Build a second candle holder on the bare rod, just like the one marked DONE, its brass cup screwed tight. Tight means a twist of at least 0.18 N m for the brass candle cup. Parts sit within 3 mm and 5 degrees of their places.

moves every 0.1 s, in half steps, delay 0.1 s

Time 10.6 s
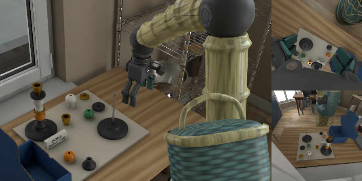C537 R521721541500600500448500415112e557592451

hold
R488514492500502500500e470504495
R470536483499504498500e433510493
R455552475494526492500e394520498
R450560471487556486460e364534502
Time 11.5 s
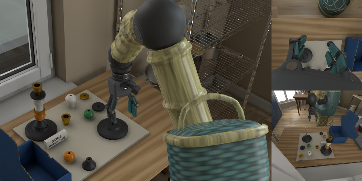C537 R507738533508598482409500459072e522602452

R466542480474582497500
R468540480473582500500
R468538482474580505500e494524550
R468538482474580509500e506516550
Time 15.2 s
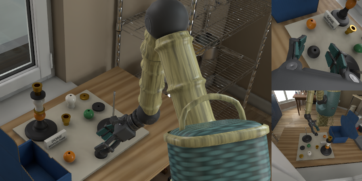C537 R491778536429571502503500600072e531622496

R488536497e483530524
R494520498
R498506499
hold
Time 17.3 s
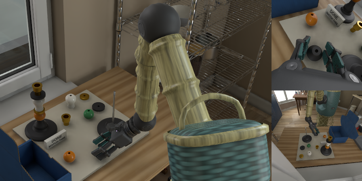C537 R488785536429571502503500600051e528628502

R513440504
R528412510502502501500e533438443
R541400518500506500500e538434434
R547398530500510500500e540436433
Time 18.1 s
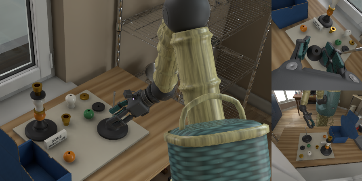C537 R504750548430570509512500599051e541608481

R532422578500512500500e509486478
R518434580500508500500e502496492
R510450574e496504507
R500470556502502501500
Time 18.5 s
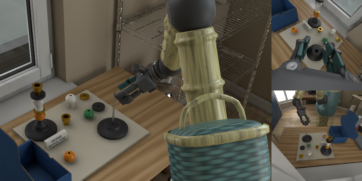C537 R509734564430571513519501598051e543604476

R498482537
R497490516
hold
hold
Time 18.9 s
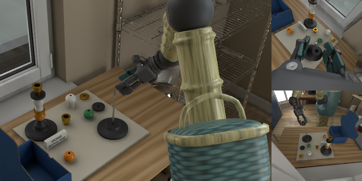C537 R509731571430570514519500598051e542605478

hold
hold
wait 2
R474502503
R452504509
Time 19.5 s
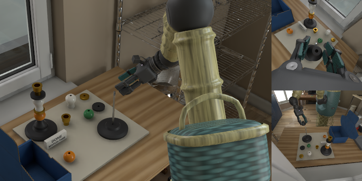C537 R509731571430570514520500598051e542605478

R450506508501500498500e465512500
R461504505
R480502503
R496506501
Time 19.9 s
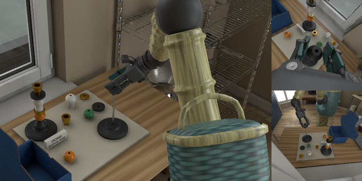C537 R499733573431571514519500598051e536608478

R501510498
R501512498
R501512498
R501512498
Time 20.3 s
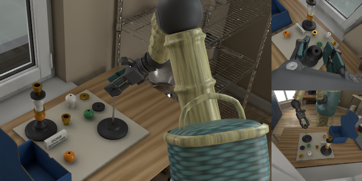C537 R499735573431571514519500598051e536608480

hold
hold
hold
R501522498
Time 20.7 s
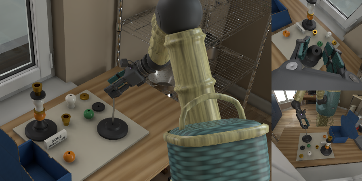C537 R499737573431571514519500598051e536609481

R500548500e495520530
R500566500
R498574499498500499500
R501572498e500534550
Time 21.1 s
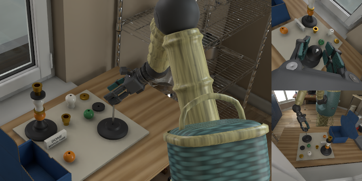C537 R499748573431571514519500598051e536613487

R501574498e496538549
R501574498e498540549
R501574498e501540548
R501568498e499540546
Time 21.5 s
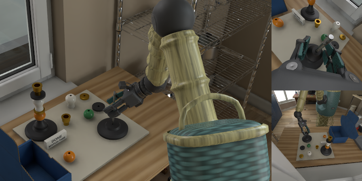C537 R499765573431571514520500598051e536621498

R501562498
R501544498
R502526499
R501510498
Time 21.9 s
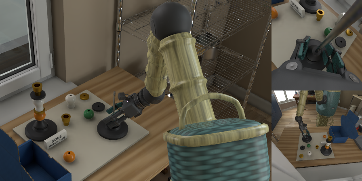C537 R499777573431571514519500598051e536629507

hold
hold
hold
R501498498500500500519
hold
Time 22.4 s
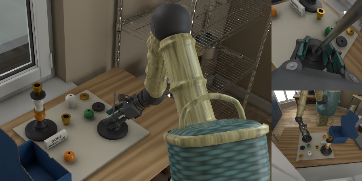C537 R499778573431571514520500598051e536630508

hold
hold
hold
hold
R521476493
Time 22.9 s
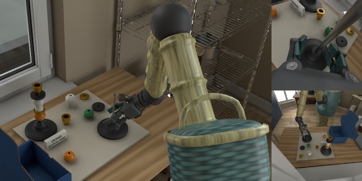C537 R499778573431571514520500598070e537630508

R544452486e519462470
R563428470e527444451
R565418454500500500496e531434436
R551424438e527432427
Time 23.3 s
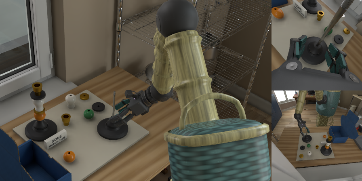C537 R507769570431571514520500598070e541623502

R526436424e514438423
R490458412e496450426
R456478406e480462434
R426498412e464478446
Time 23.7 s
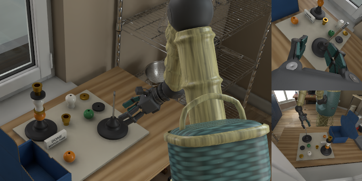C537 R513755554431571514520500598066e544610486

R409512419e450492458
R399524431e438504470
R393528440e431512478
R390534449e424522482
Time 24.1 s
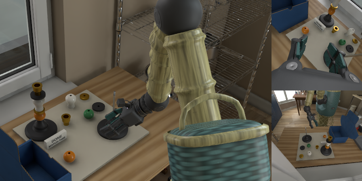C537 R494757537431571514520500598066e533607476

R391538458e418530487
R397542468e419536491
R411542478499500502500e424540497
R439538489e443536504
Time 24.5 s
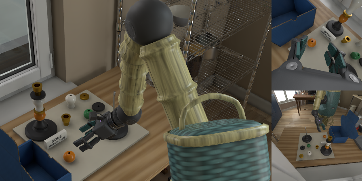C537 R471765528431571514520500598066e516613472

R466530496e464528508
R485516500e483516508
Re497504503
hold
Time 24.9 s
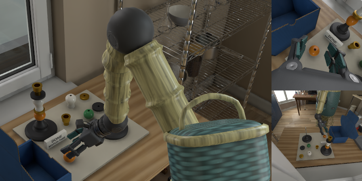C537 R462772526431571514520500598066e507619473

hold
hold
hold
hold
R495520503
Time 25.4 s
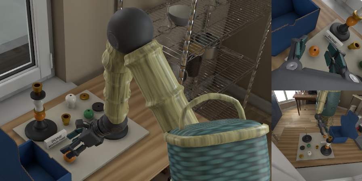C537 R462772526431571514520500598066e507619473

R489540503
R484550504
R486546504
R491534502
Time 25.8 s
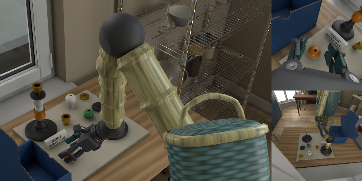C537 R460780527431571514520500598066e502625477

R494520500
R496508499
hold
hold
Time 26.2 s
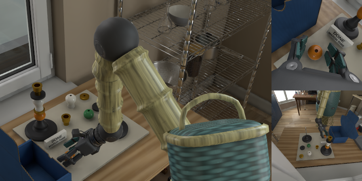C537 R458784527431571514520500598066e499629480

R500500500500500500460
R500500500500500500460
R500500500500500500460
R500498500500500500460
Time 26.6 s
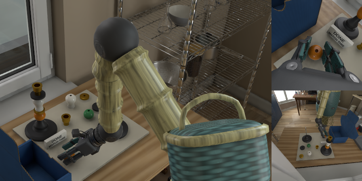C537 R458784527431571514520500598043e499629480

R500500500500500500490
R500498500502500501490
R501498498502500501490
hold
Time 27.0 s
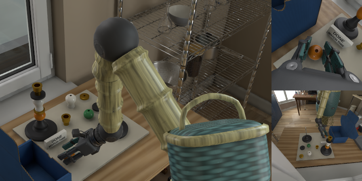C537 R458784527430570514520500598042e499629480

hold
R500500500
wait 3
R506472502e517478486
R515444504e540454478
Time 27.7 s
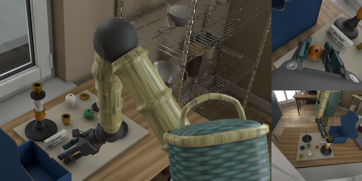C537 R459784527430570514520500598042e499629480

R535418508500498500500e567436478
R551408517500496500500e587428479
R561408526498494499500e599432483
R566410532498494499500
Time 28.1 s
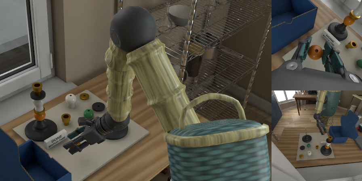C537 R465768529430570514519499598042e512617475

R569416537500492500500
R571420543501490498500e579460485
R572428552501490498500e562470487
R571432556500490500500e552480494
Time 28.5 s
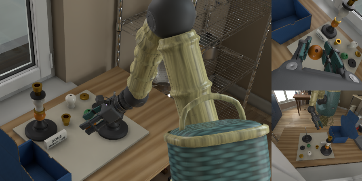C537 R480750537430570509513500599042e532606472

R571438562500492500500e543488504
R571444571500492500500e536496513
R569454578500492500500e531506528
R565464583500494500500e529512537
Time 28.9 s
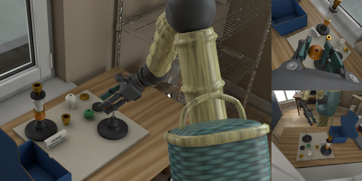C537 R496736551429570504506500600042e542602472

R555476583502496501500e523516544
R543486573e517520542
R528494554
R515498534
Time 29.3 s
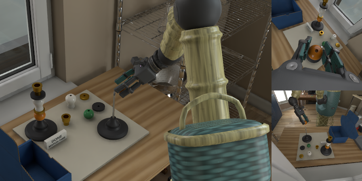C537 R508731568429570502502500600042e547606481

R508500517
hold
hold
R499498498
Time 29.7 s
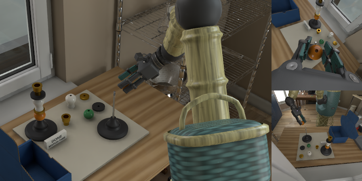C537 R511731573429570502503499600042e549607484

hold
hold
hold
R482500497
R465500498
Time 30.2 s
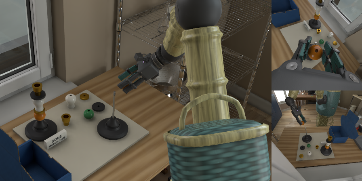C537 R510731573429570502503499600042e548607484

R455502497501500498500
R455502497
R466500496
R478500498502500501500
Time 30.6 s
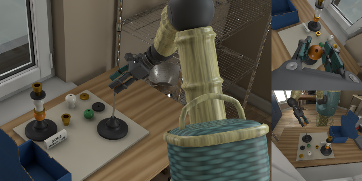C537 R501731573430571502503499600042e544608483

R490504499
R496508499e491504504
R499510498e492506506
R499510498
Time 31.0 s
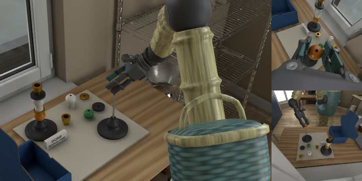C537 R499733573429571503502498600042e542609483

R501512498
R500514500
R500510500
hold
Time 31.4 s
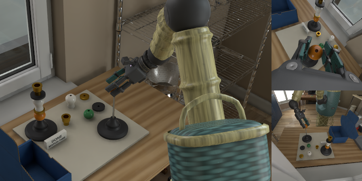C537 R499736573429571503503498600042e542610485

hold
hold
R500522500
R500548500
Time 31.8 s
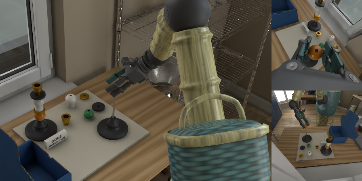C537 R499736573429571503503498600042e542610485

R500564500
R501570498e498532543
R501572498
R499572498
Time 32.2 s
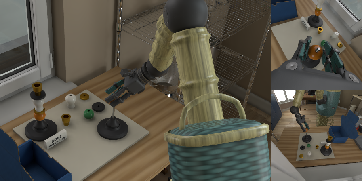C537 R499751573429571503502498600042e543615493

R501568498
R501562498e499534539
R501544498
R499526498
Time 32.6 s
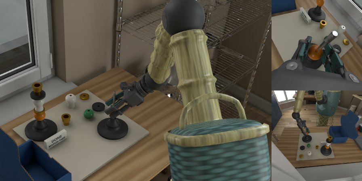C537 R499765573429571503502499600042e544623503

R501510498
hold
hold
hold
R501498498500500500521
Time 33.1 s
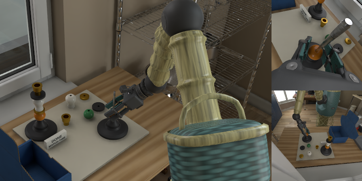C537 R499768573429571503503498600042e544625506

hold
hold
R498498499
hold
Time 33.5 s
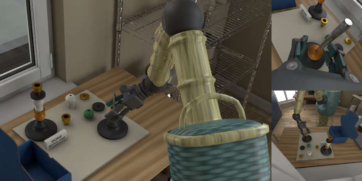C537 R499768572429571503503498600063e544625506

hold
hold
R519478499
R539454501
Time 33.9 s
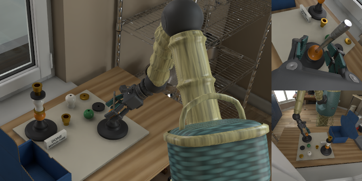C537 R499767573429571503502499600063e543625506

R553428505500502500500e519460462
R555414510500504500500e516456453
R543404525500506500500e508460450
R524404538498508499500e498468458
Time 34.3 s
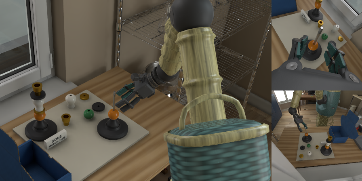C537 R510751575429571505505498600063e548617498

R497416553498508499500e483482472
R470434566500510500500e474498490
R447460576500512500500e461516505
R430480582500514500500e453530520
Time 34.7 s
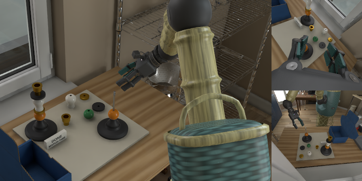C537 R508734587430571509512499599063e545613492

R420502581500514500500e450540529
R418520576502516501500e450548537
R419538570501516502500e451554540
R422552567501514502500e452560544
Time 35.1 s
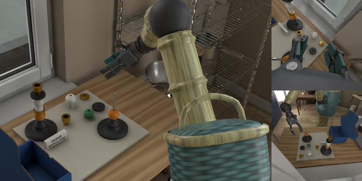C537 R492736605432571516522500598063e534622497

R428564562502514501500e454566545
R432574555500514500500e458570544
R439586547499514502500e464572544
R449592539501512502500e468574545
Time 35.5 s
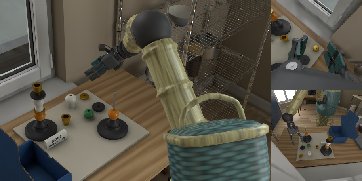C537 R476750618433571521531501595063e523636507

R464592529502508501500e478566539
R478584519502506501500e486558533
R490560507
R498540501
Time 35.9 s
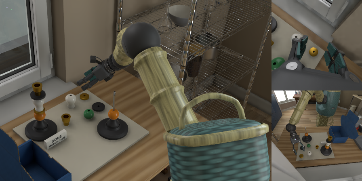C537 R469769624434571525536501593063e518650515

R499518498
hold
hold
hold
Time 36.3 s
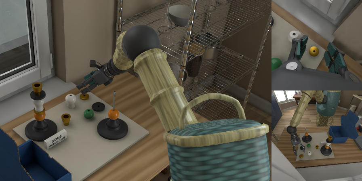C537 R469773624434571526537500593063e518654518

hold
R495518503
R488538505
R486550506e489538518
R486548506e487538515
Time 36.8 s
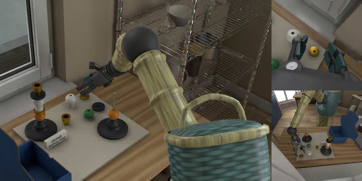C537 R467777624434571526536500593063e517657519

R491534502
R496518501
R498506499
hold
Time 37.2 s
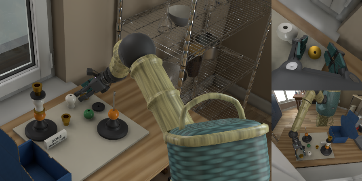C537 R465785626434571526536500593063e516663522

R499498498
R499498498500500500460
R501498498500500500460
R501498498500500500460
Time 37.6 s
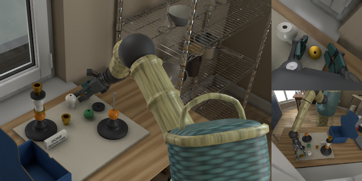C537 R465785625434571526537500593059e515663522

R501498498500500500460
R498498499500500500490
R498498499500500500490
R501498498500500500490
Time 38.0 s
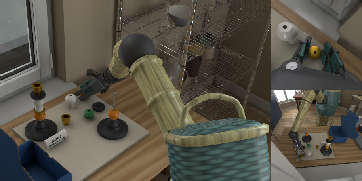C537 R465785625434571526537500593041e516663522

R501498498
hold
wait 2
R504470495
R508438488e505452476
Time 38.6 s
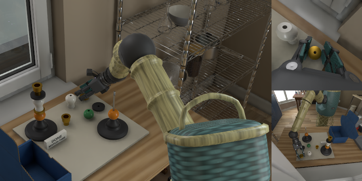C537 R465785625434571526537500593041e516663522

R518408474e507428460
R526394462e514414452
R534392454e520408445
R540398449e524408440
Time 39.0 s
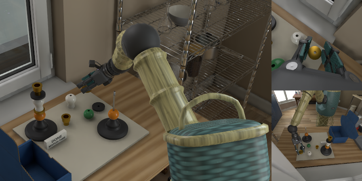C537 R469768621434570526537500593041e518649515

R544404442e527412437
R547408437e527416435
R551414432e530418432
R554422428e533424430
